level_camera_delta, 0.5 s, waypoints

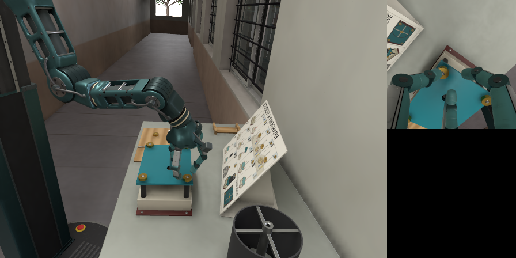R -4 422 588, 1 100 1, -99 1 -16, 39, tips 0 -28 152, 24 14 152, -24 14 152. Base. Camera 586, 3 44 90, 100 -6 0

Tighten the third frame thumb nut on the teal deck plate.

R433468464499440501500i500501499m501500500 B500500500
